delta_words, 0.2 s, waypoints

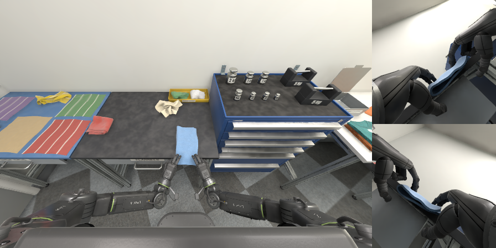R 51 663 284, -32 50 80, -19 -87 46, 53, tips 12 7 105, 20 73 106, 5 73 105, -8 33 55, -18 33 50. L -46 664 284, 32 50 81, -19 87 -46, 53, tips 13 -8 105, 20 -73 105, 5 -73 106, -8 -34 55, -18 -33 50. Base. Head 0 50. Camera 1448, 0 77 64, 100 0 0

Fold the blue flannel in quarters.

R left 1 up 5 away 3 tipaway 0 close 10t500505500i500494500m500493500r500500500l500500499 L right 2 up 5 away 4 tipnear 1 close 7t500494500i500498500m500506500l501500500 B499500500 E501500
